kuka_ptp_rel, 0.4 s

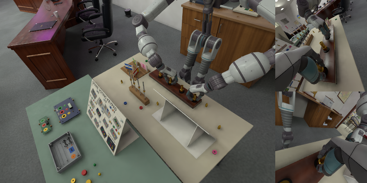R joints 66 22 -91 90 95 -60 -67, 482 114 59, 0 -1 -100, -58 81 -1, 19, tips 21 36 153, 33 77 154, 9 75 154. L joints 59 76 -90 106 102 -26 -51, 477 365 58, 1 0 -100, -50 87 -1, 18, tips 22 -38 153, 34 -76 155, 9 -76 154. Torso joints 565. Base. Camera 1160 815 1017, -31 -61 -73, -80 58 -14

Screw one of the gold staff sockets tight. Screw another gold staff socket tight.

R: PTP_REL {A1 -4.71, A2 4.96, A3 3.12, A4 8.50, A5 -19.64, A6 10.19, A7 33.18}
R: GRIP(4.5)
R: SET_index({index_x -0.1, index_y 0.9, index_z 0.0})
L: PTP_REL {A1 1.65, A2 -4.33, A3 1.93, A4 -6.50, A5 11.29, A6 -17.97, A7 -29.08}
L: GRIP(2.7)
